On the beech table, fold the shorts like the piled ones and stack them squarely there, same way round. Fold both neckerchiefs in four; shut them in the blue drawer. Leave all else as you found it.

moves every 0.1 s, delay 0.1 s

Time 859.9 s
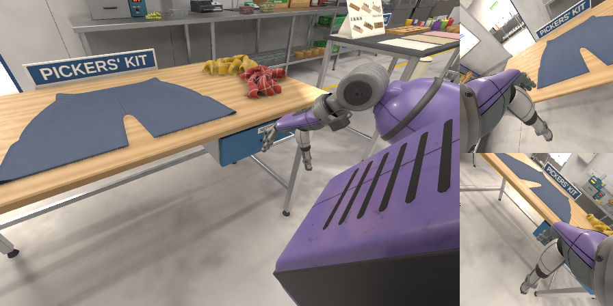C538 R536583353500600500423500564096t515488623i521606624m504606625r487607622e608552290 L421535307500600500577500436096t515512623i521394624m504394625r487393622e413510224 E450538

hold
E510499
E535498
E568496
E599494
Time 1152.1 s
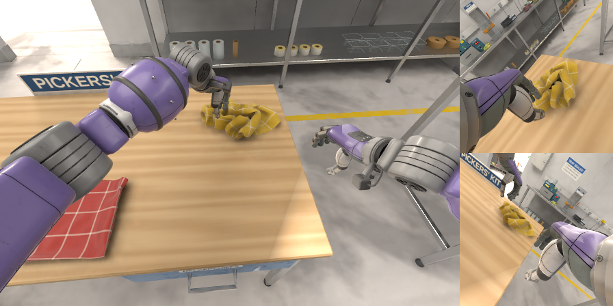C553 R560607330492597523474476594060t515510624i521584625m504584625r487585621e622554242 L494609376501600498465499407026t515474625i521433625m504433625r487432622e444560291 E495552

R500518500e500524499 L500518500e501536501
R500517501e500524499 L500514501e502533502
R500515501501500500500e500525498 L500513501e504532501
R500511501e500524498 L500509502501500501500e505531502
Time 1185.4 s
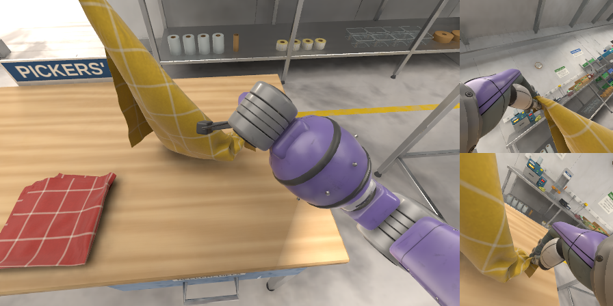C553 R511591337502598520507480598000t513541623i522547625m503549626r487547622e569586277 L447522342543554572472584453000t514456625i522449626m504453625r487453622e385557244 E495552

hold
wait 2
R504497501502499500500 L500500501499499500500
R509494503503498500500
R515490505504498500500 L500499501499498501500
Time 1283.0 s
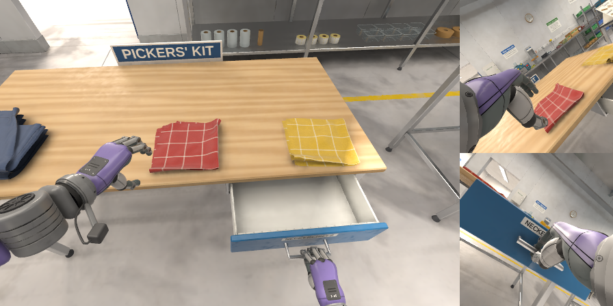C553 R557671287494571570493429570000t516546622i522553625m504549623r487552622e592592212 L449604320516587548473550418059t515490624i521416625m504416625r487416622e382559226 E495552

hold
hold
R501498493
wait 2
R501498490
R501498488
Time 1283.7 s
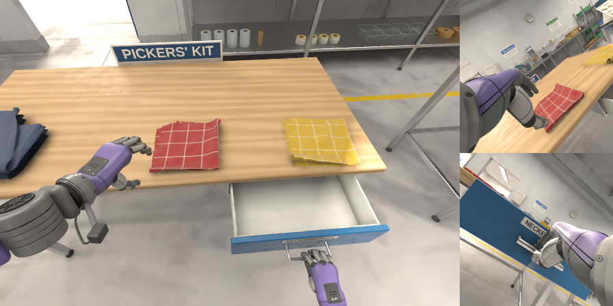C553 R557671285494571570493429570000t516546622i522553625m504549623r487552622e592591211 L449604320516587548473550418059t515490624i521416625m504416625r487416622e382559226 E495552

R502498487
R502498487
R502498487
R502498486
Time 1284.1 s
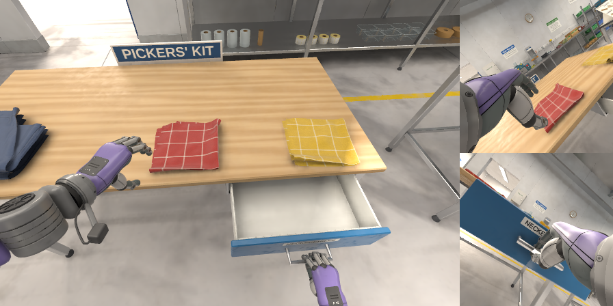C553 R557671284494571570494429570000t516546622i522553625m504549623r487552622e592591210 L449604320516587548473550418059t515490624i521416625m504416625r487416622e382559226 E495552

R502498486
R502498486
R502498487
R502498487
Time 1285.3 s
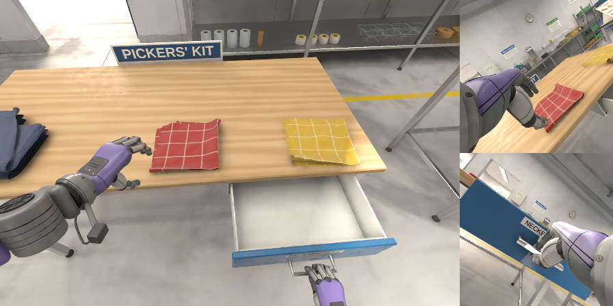C553 R558671276494571570493429570000t516546622i522553625m504549623r487552622e593590207 L449604320516587548473550418059t515490624i521416625m504416625r487416622e382559226 E495552

R502498487
R502498486
R502498486
R502498486
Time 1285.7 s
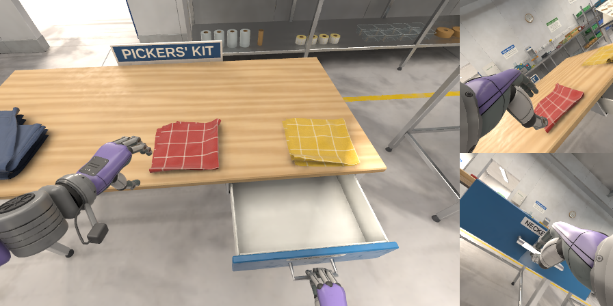C553 R558671273494571570493429570000t516546622i522553625m504549623r487552622e593589206 L449604320516587548473550418059t515490624i521416625m504416625r487416622e382559226 E495552

R502498487
R502498487
R502498487
R502498486
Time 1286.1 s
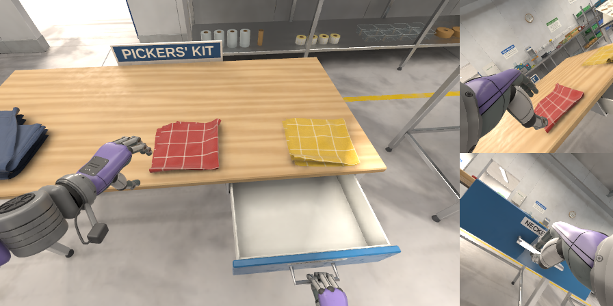C553 R559671271494571570493429570000t516546622i522553625m504549623r487552622e593589205 L449604320516587548473550418059t515490624i521416625m504416625r487416622e382559226 E495552

R502498486
R502498487
R502498487
R502498487
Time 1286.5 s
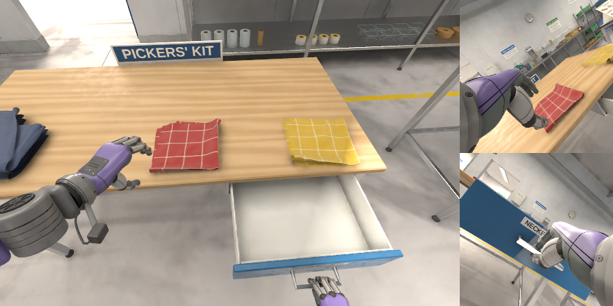C553 R559671268494571571493429570000t516546622i522553625m504549623r487552622e593588204 L449604320516587548473550418059t515490624i521416625m504416625r487416622e382559226 E495552

R502498486
R502498486
R502498486
R502498486
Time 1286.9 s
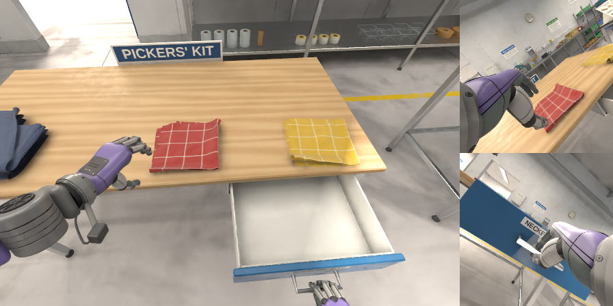C553 R559671266494571571493429570000t516546622i522553625m504549623r487552622e592588204 L449604320516587548473550418059t515490624i521416625m504416625r487416622e382559226 E495552

R502498486
R502498486
R502498487
R502498487
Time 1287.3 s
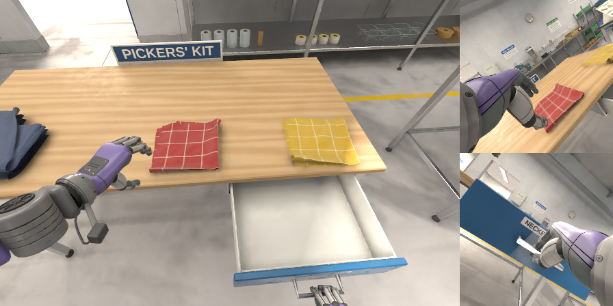C553 R559671263494571570493429570000t516546622i522553625m504549623r487552622e592588203 L449604320516587548473550418059t515490624i521416625m504416625r487416622e382559226 E495552

R502498487
R502498486
R502498486
R502498486
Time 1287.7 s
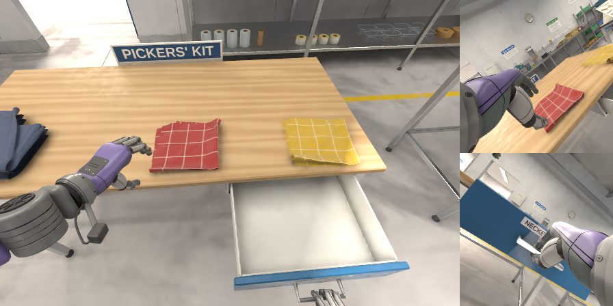C553 R559671261494571571493429570000t516546622i522553625m504549623r487552622e592587202 L449604320516587548473550418059t515490624i521416625m504416625r487416622e382559226 E495552

R502498486
R502498486
R502498487
R502498488
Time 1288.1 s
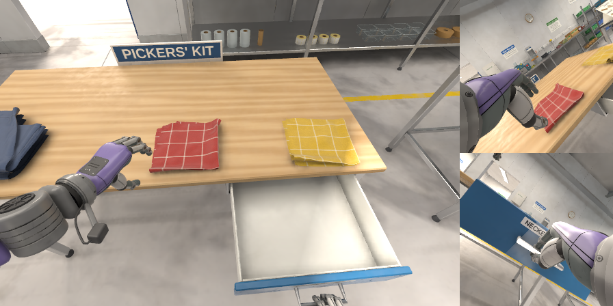C553 R560671258494571571493429570000t516546622i522553625m504549623r487552622e592587201 L449604320516587548473550418059t515490624i521416625m504416625r487416622e382559226 E495552

hold
R501498491
hold
hold
hold
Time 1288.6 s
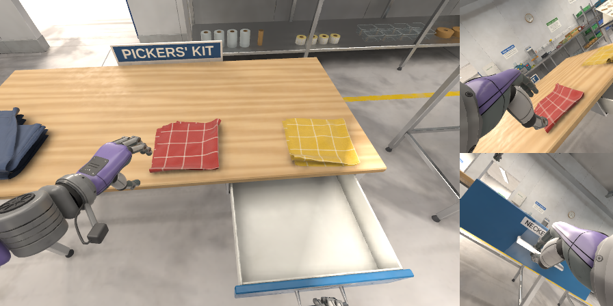C553 R560671257494571571493429570000t516546622i522553625m504549623r487552622e592587200 L449604320516587548473550418059t515490624i521416625m504416625r487416622e382559226 E495552

R500500499
hold
Rm501494497
Rt505530482
R500500500
hold
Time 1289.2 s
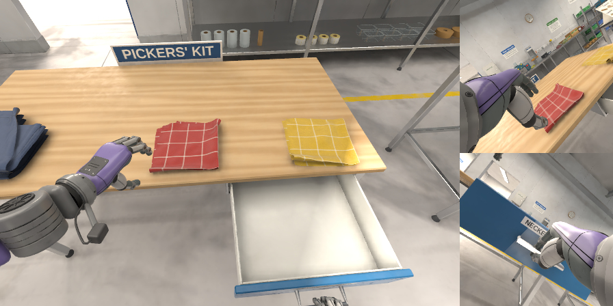C553 R560671257494571570493429570000t516546621i522553625m504548622r487551622e592587201 L449604320516586548473550418059t515490624i521416625m504416625r487416622e382559226 E495552

hold
Rt504529482
R500500500i497478489
Rt504528482i498478489
Ri498479489
Rt504527482
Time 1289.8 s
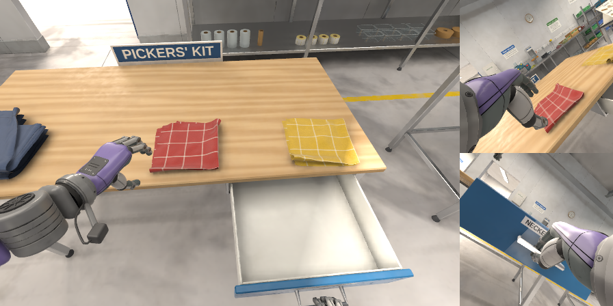C553 R560672258494571570494429570000t515547621i520553625m504548622r487551621e592587201 L449604320516586548473550418059t515490624i521416625m504416625r487416622e382559226 E495552

Rt504527482m499495498
Rt503523484i501481491m499496498r501497499
Rt501509493i502494498m499499500r500499500
Rt499496499i502505502m500502501r500501500
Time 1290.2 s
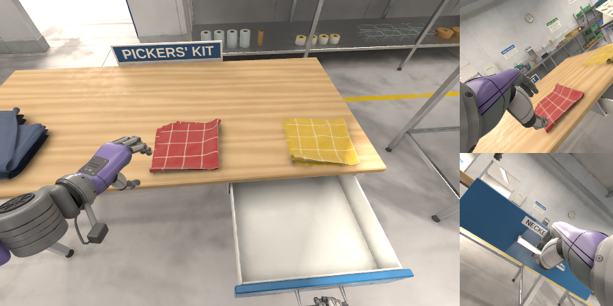C553 R559672258494571570493429570000t514546620i517553625m503547622r488550621e591587201 L449604320516586548473550418059t515490624i521416625m504416625r487416622e382559226 E495552

Rt499495499i503506502m500504501r500502500
Rt499495500i501506502m500504501r500503500
Rt499495500i500504500m500504500r500503500
Rt500496501i499503500m500504500r500504500
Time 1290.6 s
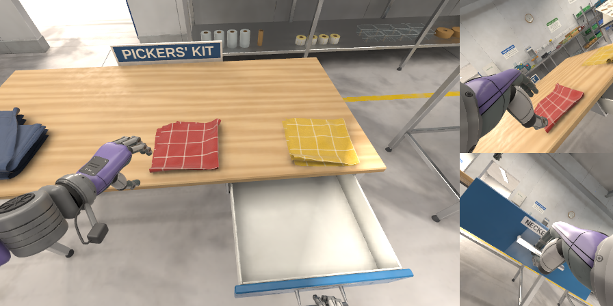C553 R560671258494571571494429570000t514541619i521560627m503551623r488553621e592587201 L449604320516586548473550418059t515490624i521416625m504416625r487416622e382559226 E495552

Rt500489503i500508500m501513502r500510500
Rt500483504i500512500m501518503r500513500
Rt501484503i501511499m501516502
Rt501490502i501506499m500510501r500511500
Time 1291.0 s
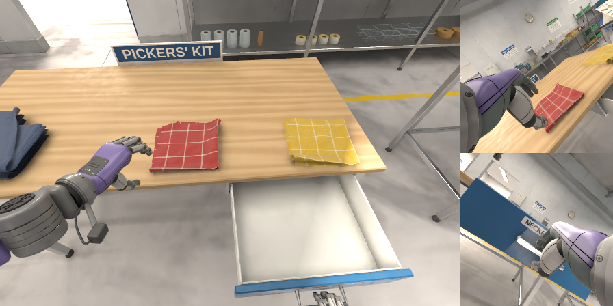C553 R560671258494571571494429570025t514527622i520569627m504566625r488564621e592587201 L449604320516586548473550418059t515490624i521416625m504416625r487416622e382559226 E495552

Rm500504500
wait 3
Rt501501501i500499500
hold
hold
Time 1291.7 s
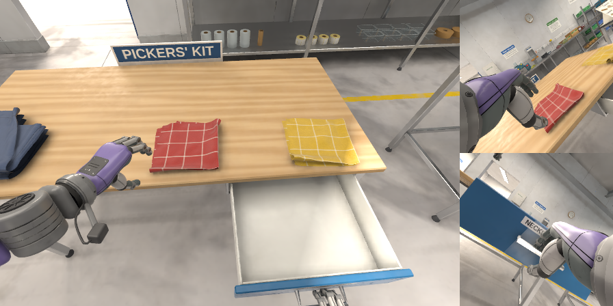C553 R560671258494571571494429570037t515521624i521573626m504572625r487573621e592587201 L449604320516586548473550418059t515490624i521416625m504416625r487416622e382559226 E495552

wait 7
R499500500
hold
hold
hold
R502493491
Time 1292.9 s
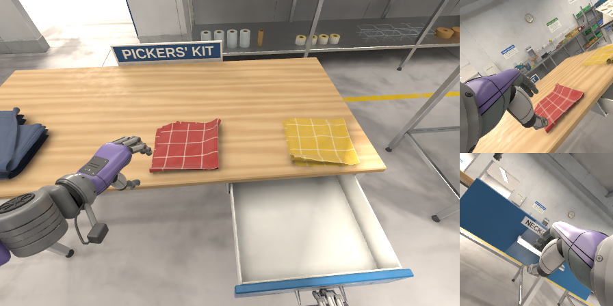C553 R559671258494571571494429570036t515522625i521572626m504572625r487573621e591587201 L449604320516586548473550418059t515490624i521416625m504416625r487416622e382559226 E495552

R503487483
R503485481
R502486485500500501500
R502486487
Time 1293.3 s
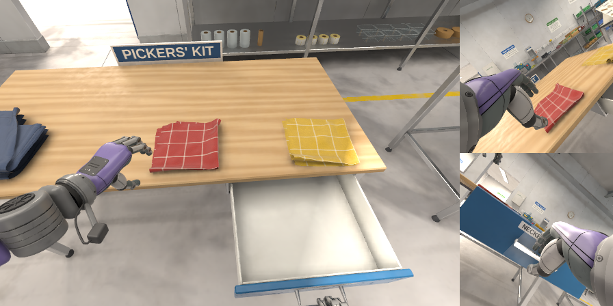C553 R560667252494571570494429571036t515522625i521572626m504572625r487573621e594584198 L449604320516586548473550418059t515490624i521416625m504416625r487416622e382559226 E495552

R502488489
R501493493
hold
hold
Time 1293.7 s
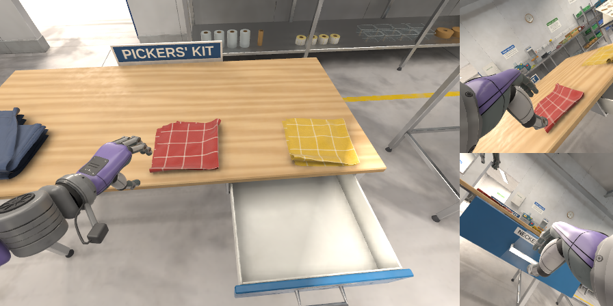C553 R561662248494571570494429571036t515522625i521572626m504572625r487573621e597580196 L449604320516586548473550418059t515490624i521416625m504416625r487416622e382559226 E495552

hold
R502494501500499500500t500498500i500502500m500502500r500502500 L500501501499501500500t500493500i500506500m500506500r500506500
R503486502500498500500 L501501502499503501500i500511500m500511500r500511500
R504480503500498500500 L501502504498505501500i500511500m500510500
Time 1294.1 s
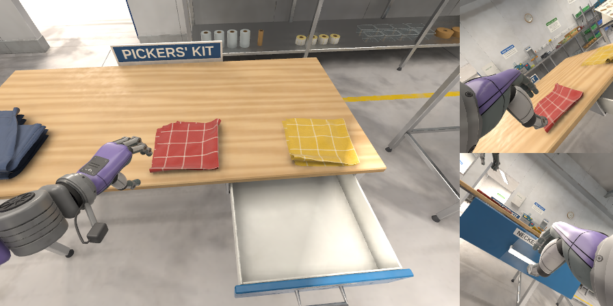C553 R561662248493571570494429570036t515521625i521573626m504573625r487573621e598579196 L449604320516587547473550418057t515489624i521417625m504417625r487417622e382559226 E495552

R504476504500498500500 L501503504498506501500t500496500i500505500
R505472506500497500500 L501503504497506501500t500496500i500502500m500502500
R506469508501496500500 L502503505497507502500
R507469511500495499500 L503503507497509502500t500501500
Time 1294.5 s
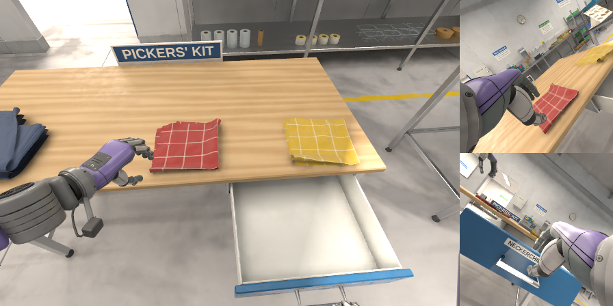C553 R563650250491571570491430571039t515520625i521574626m504574626r487575621e606571198 L450606322518589542464546419039t515482624i521427625m504427625r487426622e381557229 E495552

R506470515498493499500 L503504507496511502500t500494499i500505499m500503499
R504471524496492499500 L503504507495511502500t500498500i500501500m500501500
R502472533494491498500 L503504508495511503500t500494500i500502500m500501500
R498475541494490498500 L504505507496511503500t500501501i500498501m500499501
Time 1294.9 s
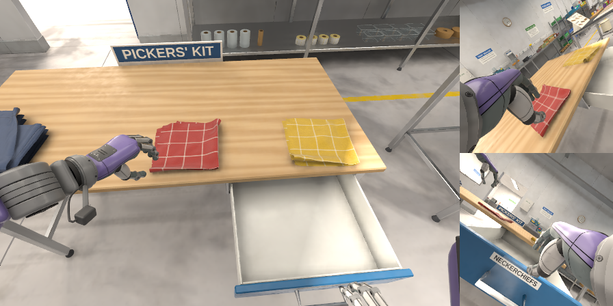C553 R565639256486574566484432572039t515520625i521574626m504574626r487575621e617559206 L451607324521591535452541422033t515478624i521430625m504429625r487427622e381553236 E495552

R495477546494489498500 L504505507496511502500t500501500m500499500
R492480548494490498500 L505505507496511503500
R490482549494490498500 L505504507496511504500
R487486547494490497500 L506504506497511504500
